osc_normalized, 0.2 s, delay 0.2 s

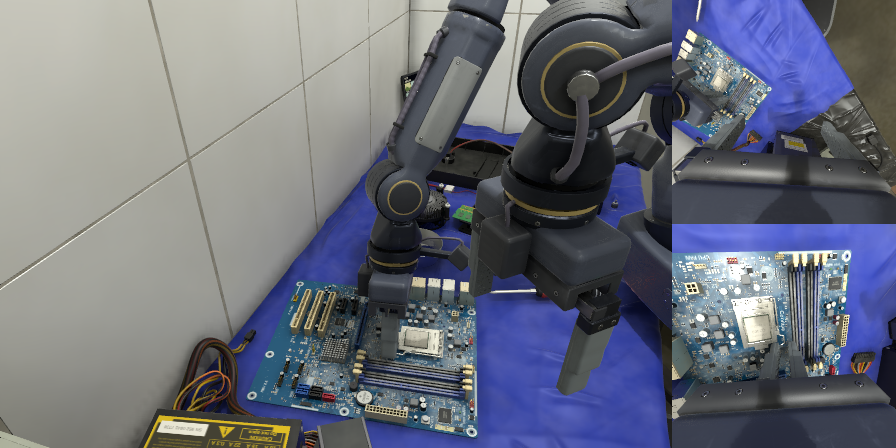R 505 -230 22, 14 22 -97, 53 80 26, 12. L 476 -35 231, 0 0 -100, 0 100 0, 110. Camera 716 195 546, -26 -79 -56, -93 35 -5

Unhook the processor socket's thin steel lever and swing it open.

[-0.003, -0.004, 0.005, 0.000, 0.000, 0.000, 0.99, 0.000, 0.000, 0.000, 0.000, 0.000, 0.000, -1.00]
